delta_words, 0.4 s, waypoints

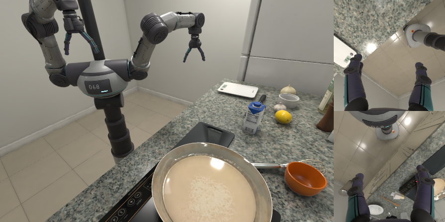R -295 98 568, 0 100 0, 100 0 10, 83, tips 0 -50 96, 8 49 97, -8 49 97. L 127 209 818, 0 100 1, -99 1 -12, 83, tips 0 50 96, 8 -49 97, -8 -49 97. Camera 463, -3 53 85, 100 5 0

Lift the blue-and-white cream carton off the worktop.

R right 11 down 15 near 15 cw 26 L right 22 down 13 near 30 tipaway 15 ccw 6 tipright 10
